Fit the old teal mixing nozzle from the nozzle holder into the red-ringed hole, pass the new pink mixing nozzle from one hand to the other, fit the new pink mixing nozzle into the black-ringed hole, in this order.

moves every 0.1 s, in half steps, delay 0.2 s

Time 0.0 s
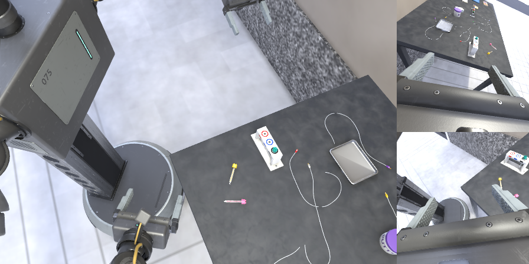C564 R464684294512554583599501485110e401662209 L533691430536540416410491457110e449674506

hold
R507500501498504501500 L502500488503500501500
R517500504497512503487 L504500472505500502488
R534508508493524509500 L509506442510500504500
R552518511488536514487 L515512411518500506477
R567536515485546517500 L520520388523500508500
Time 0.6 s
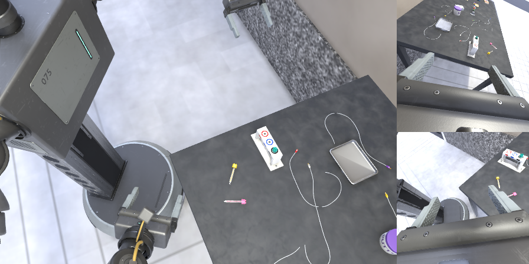C564 R467684295516556581598503479097e402662210 L534691425535543417410491457103e452674505

R572554516484552518487 L521528379524498510489e603530414
R571564514484554518500 L520532377525498509500
R569568515484554518487e573518535 L518534376525500507489e604498401
R569570515484552518500e582496535 L518534376525500507500e602468406
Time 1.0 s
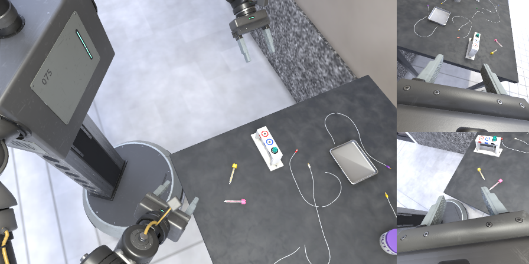C564 R481693298534567566584511446071e413667214 L538696401533558425411492455076e470678492

R568570513484552518487e590480539 L518536378525498509488e598456397
R568570513482554518500e597470546 L519536379525498509500e591454384
R568572513482554518487e607462559 L518536376525500509489e581450371
R564570513482554518500e607456570 L518536378524500510500e571446362
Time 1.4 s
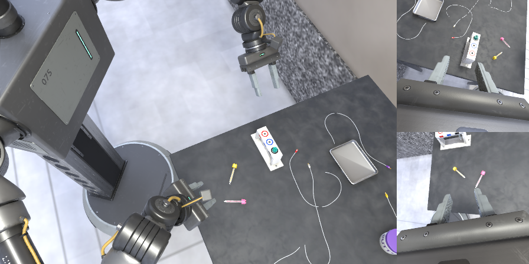C564 R496709301544579542555513417045e430668222 L542704373529573438411495454053e492674470

R561570511482554518500e606452584 L518534382524498510500e558444353
R551566507484550518500e595456588 L515532401523498508500e536456362
R536564504485546515500e579464586 L510532424522498506500e518468382
R520550500488534512500e554478567 L504526457515498505500e509474423
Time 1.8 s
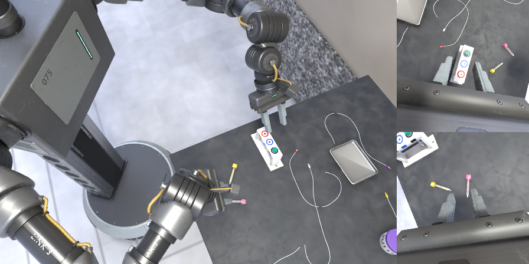C564 R510724304543589514517507402032e453659237 L546711347523585452412498453042e507663440

R508532499492518506500e530488540 L499516483508500503500e503482466
R500516500497508503500e512494519 L499508498e502492490
R498506501 L498502501
hold
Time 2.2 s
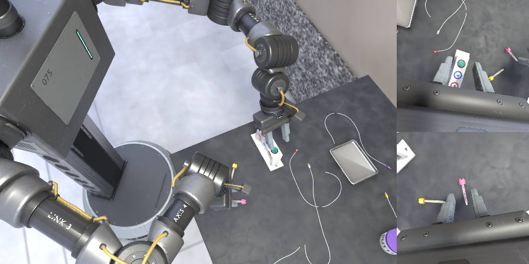C564 R514734304538593498495500400032e465654251 L547716339521590461412500453042e510656422

hold
L500504500500500500496
L500510500
L497520499501500502491
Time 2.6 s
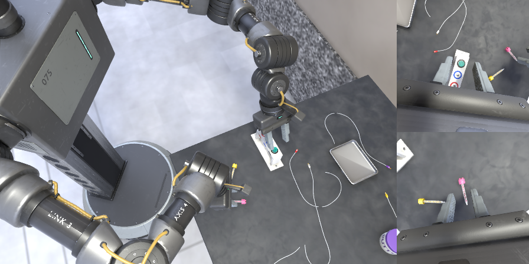C564 R514734304538593498495500400032e465654251 L547717339521590461412500453042e510656422

L497536497
L498548496500498500494
L499544498
L500532500500500500500
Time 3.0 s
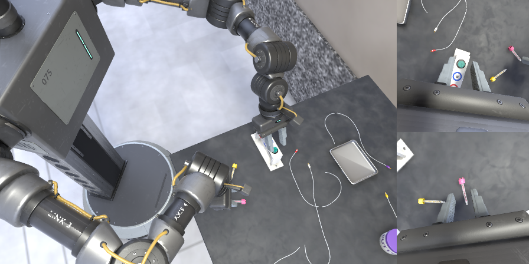C564 R514734304538593498495500400032e465654251 L547722339520590462412500453027e510659421

L500516500
L498506501
hold
hold
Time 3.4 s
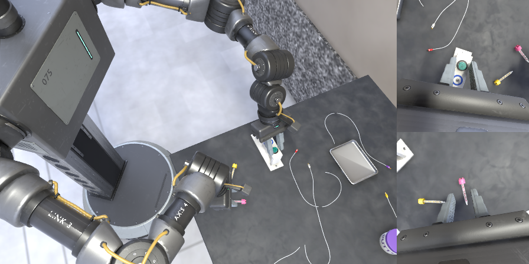C564 R514734304538593498495500400032e465654251 L547728338520590462412500452027e509663421

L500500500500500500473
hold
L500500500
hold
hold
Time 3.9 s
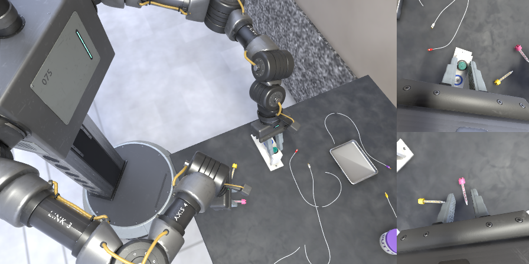C564 R514734304538593498495500400032e465654251 L547729339520590462412500452016e509663421

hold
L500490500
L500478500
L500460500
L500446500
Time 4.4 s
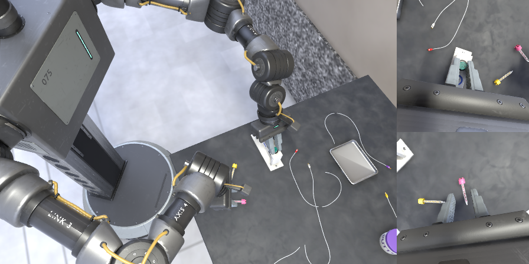C564 R514734304538593498495500400032e465654251 L547728339520590462412500452014e509662421

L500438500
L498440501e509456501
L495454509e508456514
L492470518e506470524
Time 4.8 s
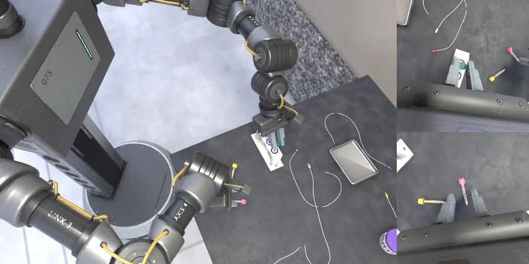C564 R514734304538593498495500400032e465654251 L547717339521590462412500452014e510656421

L486486534e503484538
L481496547e501484554
L480504552
L481510547
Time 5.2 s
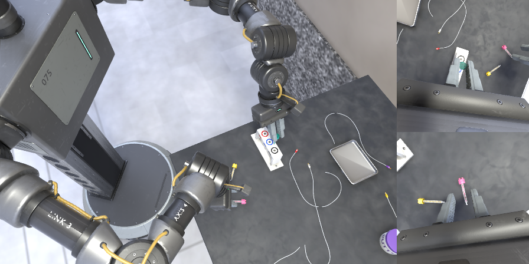C564 R514734304538593499495500400032e465654251 L545710343521590462412500452014e512650426

L483512533
L491510519
L497508508
hold
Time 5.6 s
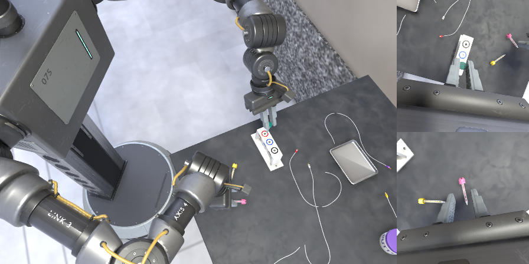C564 R514734304538593498495500400032e465654251 L541712352521590461412500452014e511650437

L500500500
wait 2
L500502500
L498508501
L498514501
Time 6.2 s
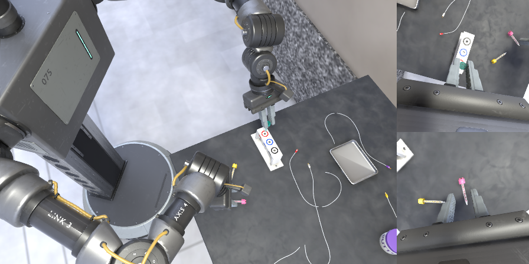C564 R514734304538593498495500400032e465654251 L541713353520590462412500452014e510651438

L500520500
L500522500
L500524500
L500532500
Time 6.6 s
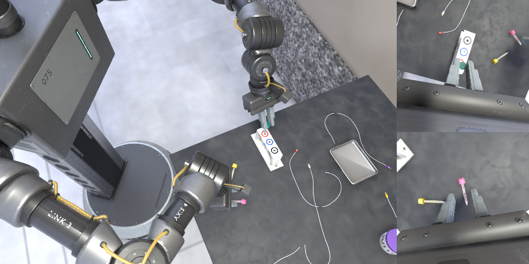C564 R514734304538593498495500400032e465654251 L541715353520590462412500452014e510652438

L500538500
L500538500
L498536501
L498528501
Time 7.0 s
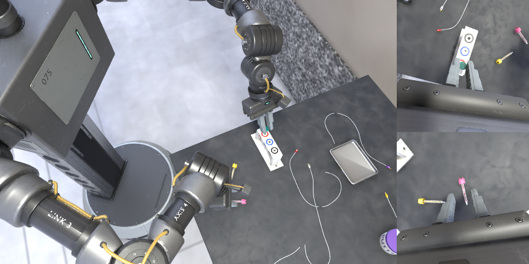C564 R514734304538593498495500400032e465654251 L541722353520590462412500452014e509656438

L500518500
hold
hold
R500508500499500498497 L500500500500500500512
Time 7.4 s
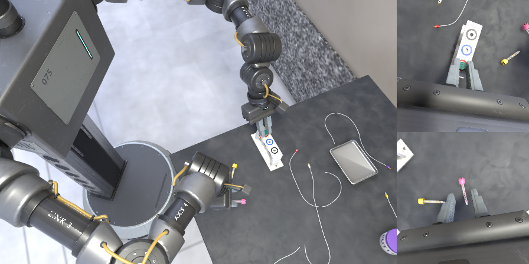C564 R514734304538593498495500400032e465654251 L541729353520590462412500452014e508660438

R500520500 L500498500
R500534500 L500494500
R499544498500500500494 L500488500
R499540498 L499468498
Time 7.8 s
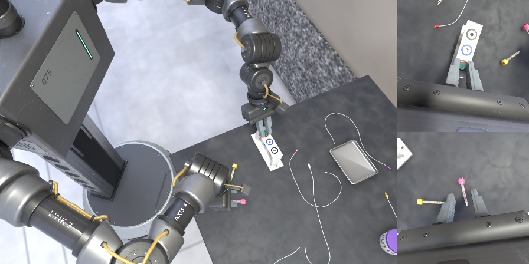C564 R514736304538592498495500400029e465655251 L541728353520590462412500452021e508660438

R500528500 L501448491499498503512
R500516500 L499434472497496508500
R500506500500498500477 L499430451495494515500
L501434430495494519500
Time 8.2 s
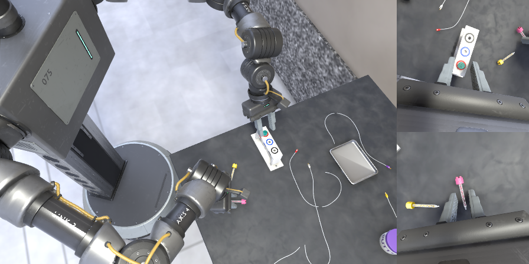C564 R514745304538592498495500400023e464661252 L541722353520590461412499452038e509656438

R499502498500500500500 L501444424496492521500e508454421
L500460442496494517500e505456439
L500474463496496510500e502468464
L500488485498498505500
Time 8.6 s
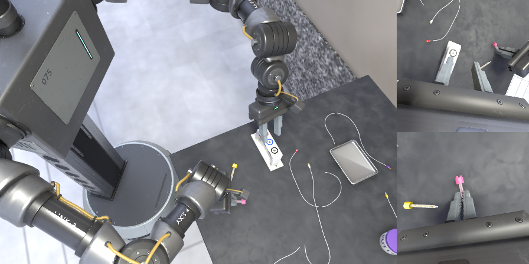C564 R514745304538592498496500400005e464661252 L541708339510591459416486448038e512647424

hold
hold
hold
R500486500 L500498496
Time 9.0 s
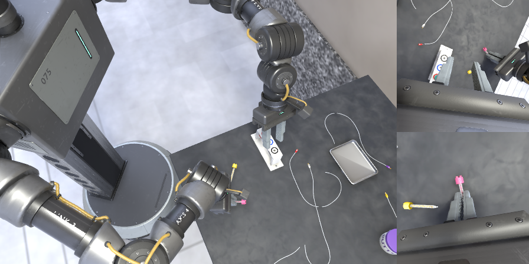C564 R514745304538592498495500400005e463661252 L541704335506590458418480447038e512643419

R500468500 L501494491499498503500
R503440501499500498500 L501488482498498505500
R503418501500500496500 L501484476499498507500e496478476
R509408501499496487500 L499480472499496507500e500468470
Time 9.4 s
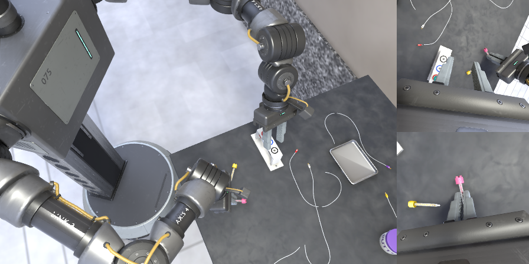C564 R514741304538592498496500400005e464659251 L541704333505590457419479446038e512642418

R517414499500494478500 L499478472497496508500
R524430501500492470500 L500478470497496508500
R527452502501492465500 L500480470498496510500
R529464503500490463500 L501480467498496510500
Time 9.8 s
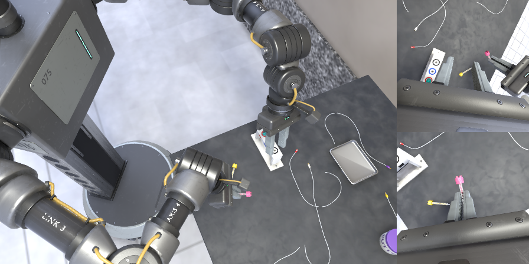C564 R517722304550587500499500400005e464649248 L541700327501590456421473444038e512637412

R529470501502490462500 L502480469497498508500
R529472501502490462500 L500480470499498507500
R525472503502488462500e452532453 L500480470499496509500
R523472503502488462500e447538455 L499480472497496508500
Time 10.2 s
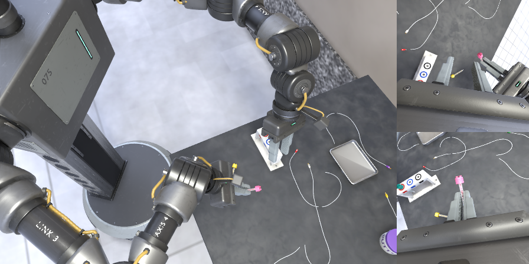C564 R523714304571571504506500400005e459651242 L542695320496589454425467443038e510634404

R523470503502490462500e442558459 L500480474497496508500
R522470502501490465500e445570471 L502480473497496508500e484476457
R522470500501492465500e455566486 L501482471499496507500e479474450
R522470500502492462500 L501482471499498507500e477478445
